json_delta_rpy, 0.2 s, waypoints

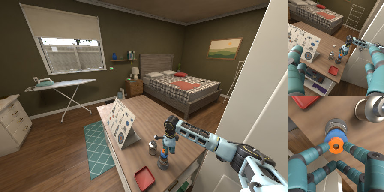R 446 -355 943, 0 0 -100, 91 -42 0, 21, tips 18 -18 130, 19 19 131, -19 6 126, -19 -5 126. L 379 182 1381, 41 -87 -27, -83 -48 27, 112, tips 19 66 131, 19 -66 131, -19 -66 131, -19 66 131. Base. Camera 136 -40 1517, 82 -39 -42, -43 -90 0

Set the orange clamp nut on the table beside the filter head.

{"right": {"position": {"x": 11.4, "y": -1.0, "z": 0.8}, "rotation": {"roll": -0.3, "pitch": -0.3, "yaw": 36.5}, "grip": 0.05, "thumb": {"thumb_x": 0.0, "thumb_y": 15.5, "thumb_z": -6.0}, "index": {"index_x": 0.0, "index_y": -22.5, "index_z": -10.5}, "middle": {"middle_x": 0.0, "middle_y": -8.5, "middle_z": -4.5}, "ring": {"ring_x": 0.0, "ring_y": 9.2, "ring_z": -5.2}}, "left": {"position": {"x": 0.3, "y": 0.2, "z": -0.2}}, "base": {"forward": 0.1, "left": 0.0, "turn_left": 0.0}}
